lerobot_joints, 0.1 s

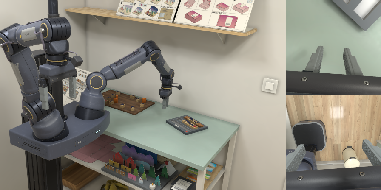R joints 12 6 3 65 -21 105 -15, 387 -402 501, 0 0 -100, 0 -100 0, 110. L joints 36 48 -53 78 39 53 -83, 264 664 78, 1 0 -100, 14 -99 0, 38. Torso joints 579. Base. Camera 1080 -1089 892, -46 81 -36, 86 51 5
{"right_j1.pos": 11.6, "right_j2.pos": 6.1, "right_j3.pos": 2.6, "right_j4.pos": 64.6, "right_j5.pos": -20.8, "right_j6.pos": 105.1, "right_j7.pos": -15.2, "right_grip.pos": 100, "left_j1.pos": 35.9, "left_j2.pos": 47.9, "left_j3.pos": -52.6, "left_j4.pos": 78.0, "left_j5.pos": 39.0, "left_j6.pos": 52.5, "left_j7.pos": -82.7, "left_grip.pos": 34, "t1.pos": 578.9, "forward.pos": 0.0, "left.pos": 0.0, "turn_left.pos": 0.0}

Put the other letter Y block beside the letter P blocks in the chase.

{"right_j1.pos": 11.7, "right_j2.pos": 6.1, "right_j3.pos": 2.6, "right_j4.pos": 64.8, "right_j5.pos": -20.7, "right_j6.pos": 104.9, "right_j7.pos": -15.2, "right_grip.pos": 100, "left_j1.pos": 41.4, "left_j2.pos": 46.9, "left_j3.pos": -55.6, "left_j4.pos": 81.6, "left_j5.pos": 43.8, "left_j6.pos": 52.3, "left_j7.pos": -78.7, "left_grip.pos": 34, "t1.pos": 580.2, "forward.pos": 0.1, "left.pos": 0.0, "turn_left.pos": 0.0}
